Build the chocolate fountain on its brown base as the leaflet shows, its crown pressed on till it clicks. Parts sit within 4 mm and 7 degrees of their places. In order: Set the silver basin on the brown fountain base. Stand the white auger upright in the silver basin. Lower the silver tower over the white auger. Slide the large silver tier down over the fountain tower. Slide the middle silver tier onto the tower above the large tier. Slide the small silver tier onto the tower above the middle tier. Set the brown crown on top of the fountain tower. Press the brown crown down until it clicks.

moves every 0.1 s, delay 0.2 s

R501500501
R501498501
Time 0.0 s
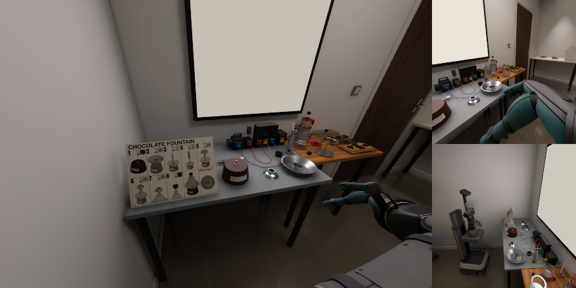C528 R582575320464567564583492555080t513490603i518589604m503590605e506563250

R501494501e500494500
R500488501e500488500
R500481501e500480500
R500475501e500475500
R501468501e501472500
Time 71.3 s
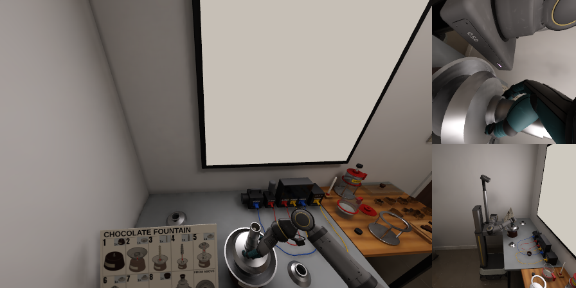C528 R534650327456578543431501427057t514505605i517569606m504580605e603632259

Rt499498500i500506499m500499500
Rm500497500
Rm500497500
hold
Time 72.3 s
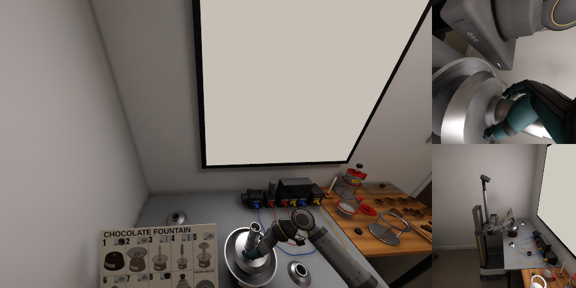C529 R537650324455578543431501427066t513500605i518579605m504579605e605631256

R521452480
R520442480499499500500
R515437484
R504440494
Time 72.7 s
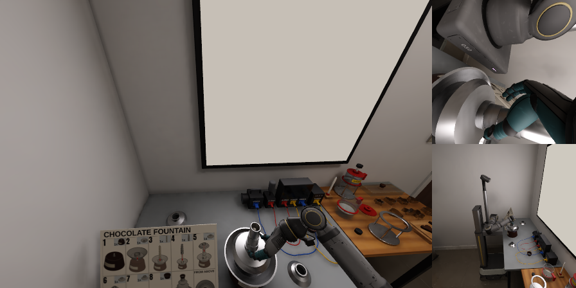C529 R541641319456579543431501427066t513500605i518579605m504579605e605629252

R493447505500499499500
R479459520500501499500
R467471533500502498500
R456485547500506497500
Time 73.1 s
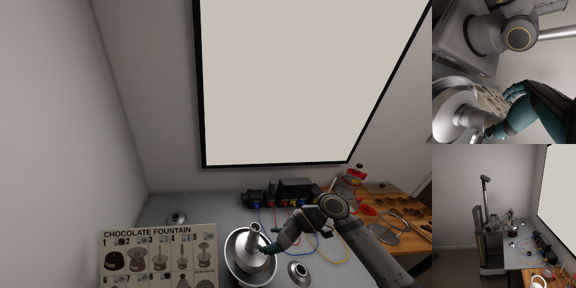C529 R544622316456579542432501427066t513500605i518579605m504579605e606620253

R450497557501509496500
R446510562501513496500
R443520563501515496500
R440527559501517497500
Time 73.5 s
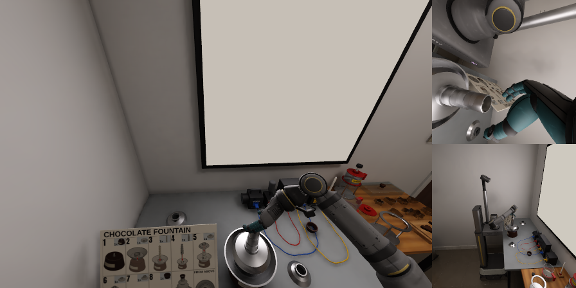C529 R531616331462581545428504431066t513500605i518579605m504579605e603605272

R437531555501518498500
R434533549501519499500
R431534544501519500500
R428534539502518501500
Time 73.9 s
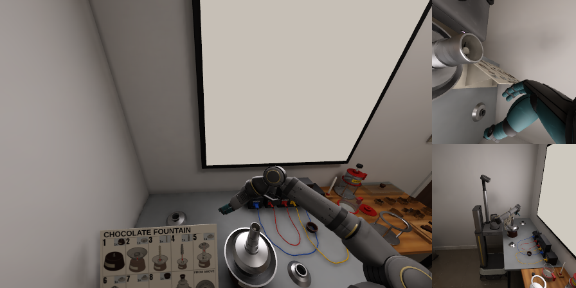C528 R510624352474582550417507445066t513500605i518579605m504579605e592596290

R426533536502517502500
R425533533502515503500e442481542
R424535531501515504500e436485539
R425538528501514504500e430489536
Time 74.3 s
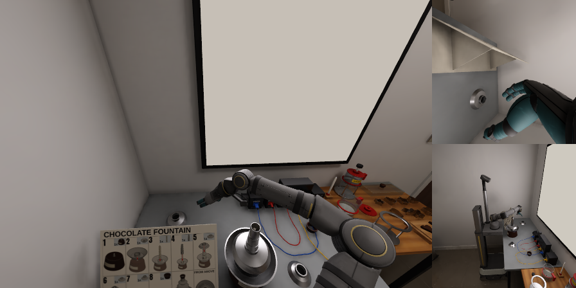C528 R487634365484582555407507463066t513500605i518579605m504579605e577588304

R426541526502513504500e424492530
R430546523502512504500e421497525
R435552521502511504500e419503519
R446557517501510503500e424510514
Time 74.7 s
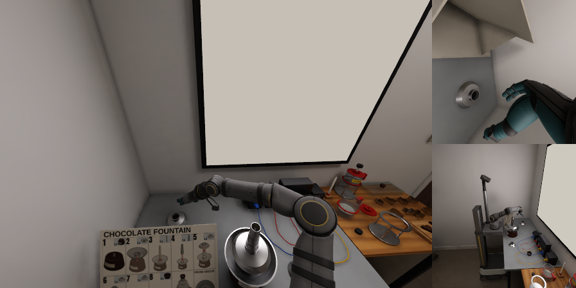C528 R464646374489581557403503477066t513500605i518579605m504579605e554585315

R458559513501507502500
R473553508501505501500
R485544504
R494530502
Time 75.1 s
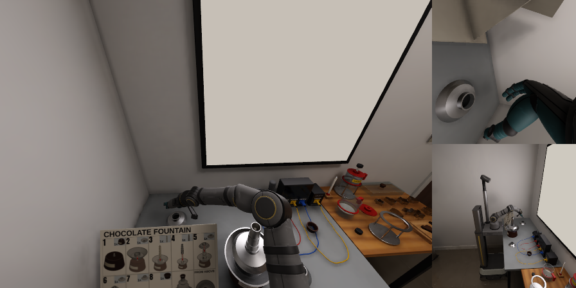C528 R448661379492581558401500487066t513500605i518579605m504579605e536588318

R498519501
hold
hold
hold
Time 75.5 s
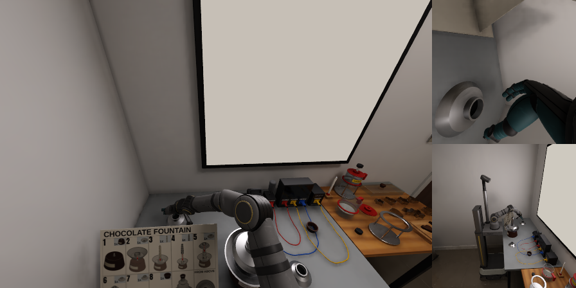C528 R444673380493580559401500489066t513500605i518579605m504579605e526592319

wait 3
R502499500
hold
R502499499
hold
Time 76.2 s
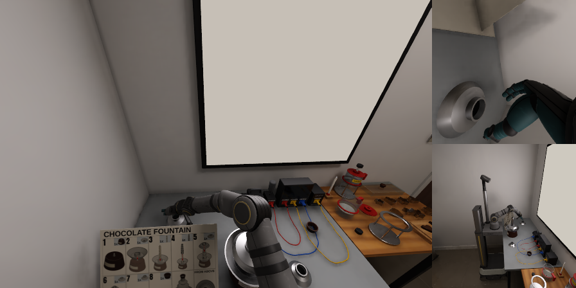C528 R444674380493580559401500489066t513500605i518579605m504579605e526592319

hold
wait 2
R501501501t500501500i500498500
R501503501t500507501i500494501m500498500
R501509503t500502500i500497500
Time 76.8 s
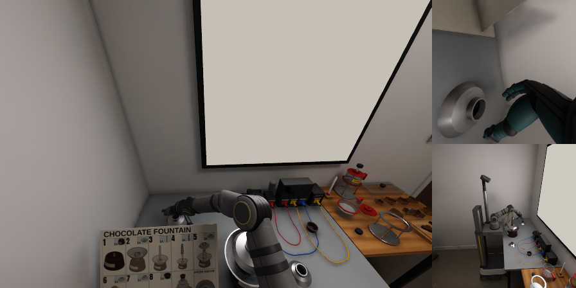C528 R444674380493580559401500489066t513500605i518579605m504579605e526591319

R501516504t500504500i500496500
R501524505501500500500t500513500i500490500m500495500
R500528506t500500499i500499500m500499500
R500527506i500503500m500499500
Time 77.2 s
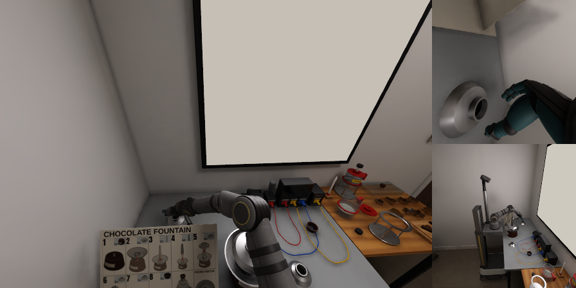C528 R444677381493580559401500489058t513505605i518574605m504577605e525594320

R500523505i500506500
R501516503t500497500
R500509502
hold
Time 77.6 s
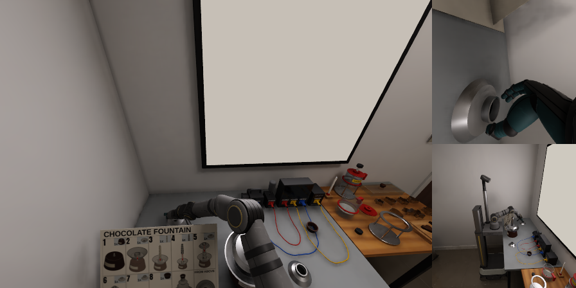C528 R444686382493580560401500489057t513505604i518574605m504576605e522599321

hold
hold
Rt501507500i500494500
Rt502511500i501488500
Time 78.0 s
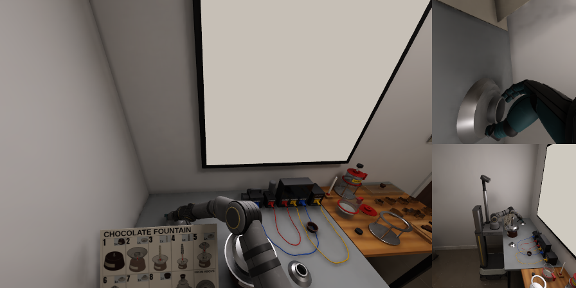C528 R444687383493580560401500489058t513504604i518575605m504576605e521600321

Ri501488500
Ri500490500
Rt501509500i500490500
Rt501511500i499490500
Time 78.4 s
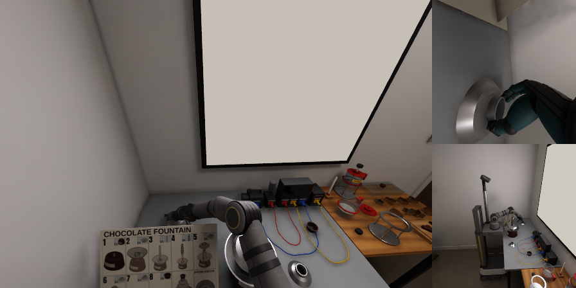C528 R444687383493580560401500489048t514510605i518566606m504576605e521600321

hold
Ri499490499
Rt501510499
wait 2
R501498500
R501494500
R501485500
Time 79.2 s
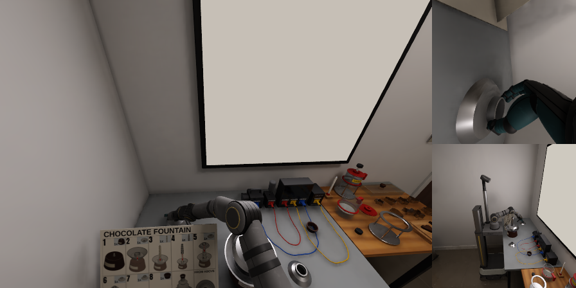C528 R444687383493580560401500489047t514511605i518567607m504576605e521600321

R502473500500501501500
R504456500500503501500
R507440499500505500500
R511427498500509500500
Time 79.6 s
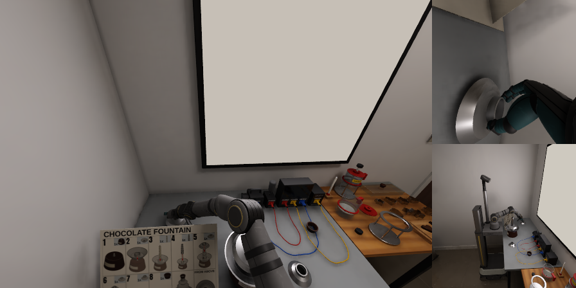C528 R444681383494580560401500490047t514511605i518567607m504576605e523596320

R516420497500514500500
R523418496500521500500
R530418494500527500500
R537421493500533500500
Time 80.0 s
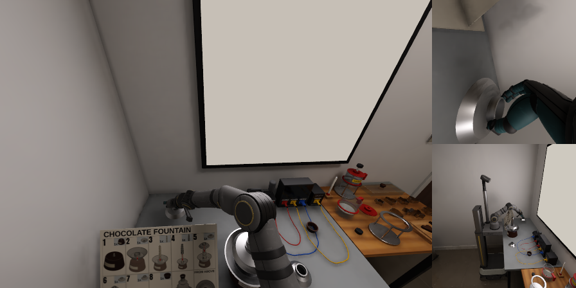C528 R448657382502580560400500503047t514511605i518567607m504576605e526579311

R543424492500538500500
R548431490501541500500
R550436488501543500500
R552440484501544500500
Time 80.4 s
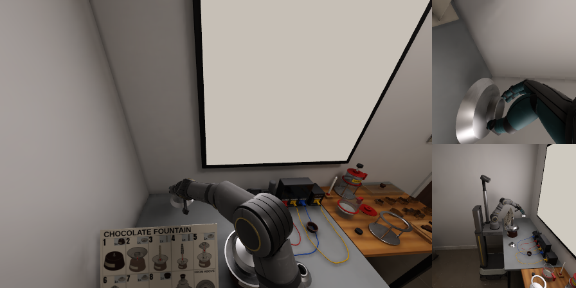C528 R461633379524580555408500540047t514511605i518567607m504576605e523564290

R553441479501544500500
R554443471501543500500
R555447463501541500500
R558457455500540499500
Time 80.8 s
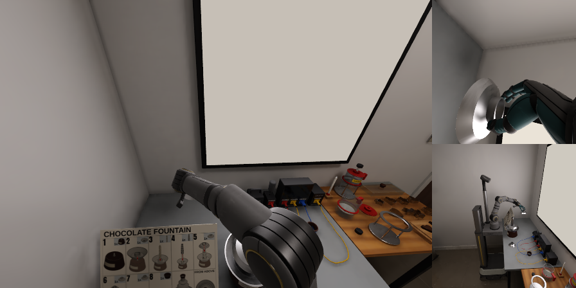C528 R478615373546579539436499577047t514511605i518567607m504576605e526558278

R561469449500539499500
R564481446500540499500
R566491446500541499500
R568499447500543499500
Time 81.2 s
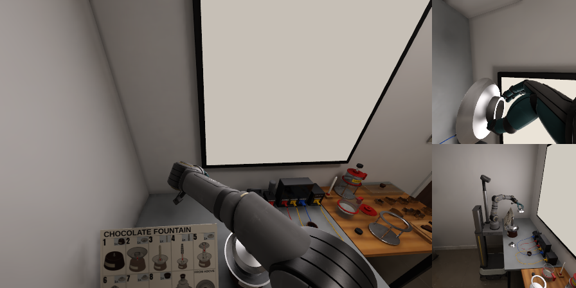C528 R498603357558579517474499597047t514511605i518567607m504576605e533555268

R569504449499543499500
R567508453499542499500
R563510457499539499500
R552511465500533499500
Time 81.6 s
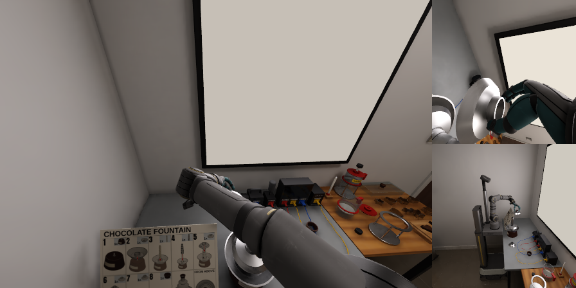C528 R519604339560580489520499598047t514511605i518567607m504576605e540555260

R540511473500525499500
R526509483500516499500
R515506491499509500500
hold
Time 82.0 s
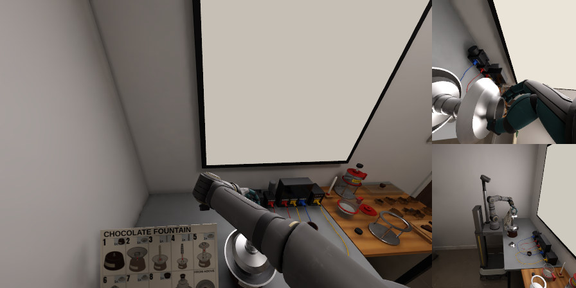C528 R533607329554579472549498587047t514511605i518567607m504576605e543555256

R503501500499502500500
hold
hold
hold
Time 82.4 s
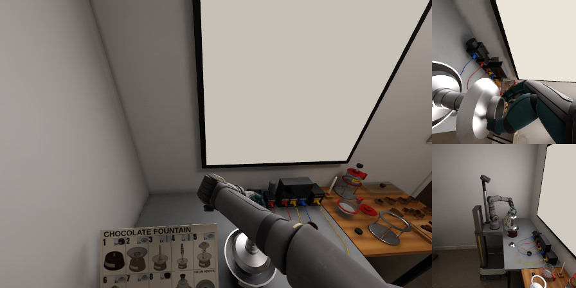C528 R535608328553579469552499585047t514511605i518567607m504576605e543555256

hold
R500500501
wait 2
R500501501
R500503501
R500508501
R500514501500500499500
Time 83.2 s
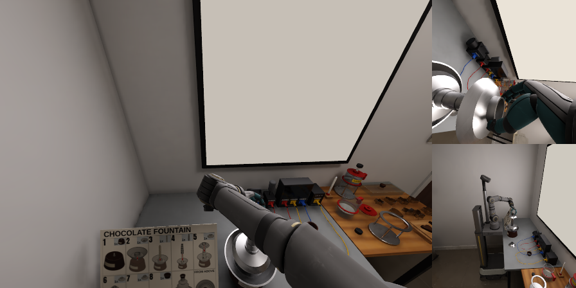C528 R534608328553579469552499585047t514511605i518567607m504576605e543555256

R500520501
R500523501
R500526500
R500528500
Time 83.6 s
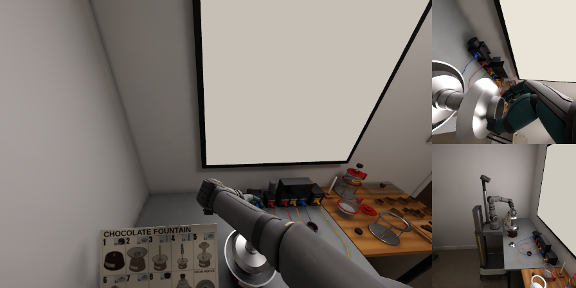C528 R534614328554578469552498585047t514511605i518567607m504576605e542555257

R501528500
R501524501
R501517501
R500510501
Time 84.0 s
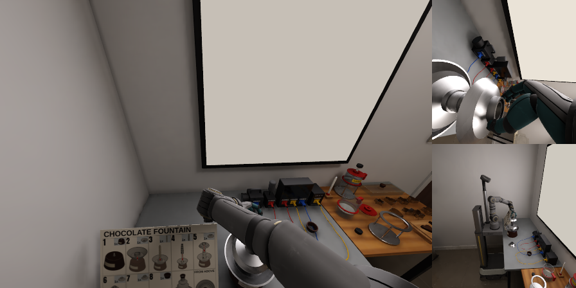C528 R534622328554578469552498585047t514511605i518567607m504576605e540555260

R500505501
hold
hold
hold
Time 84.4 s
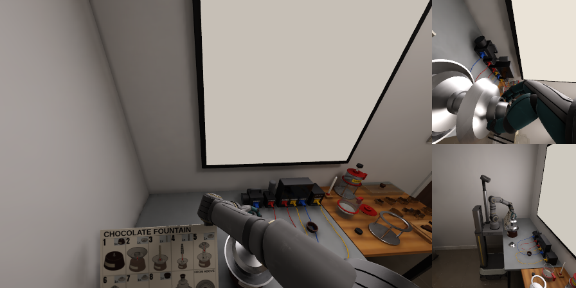C528 R534625328554578469552498585047t514511605i518567607m504576605e539555261

hold
R501500500
R501501500
R501502500
R502504500
R502505500
R502506500
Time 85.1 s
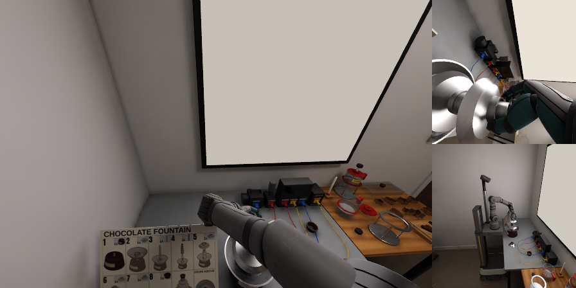C528 R534626328554579469552498585047t514511605i518567607m504576605e539555261

R501507500
R500507501
R500507501
R500507501500500501500
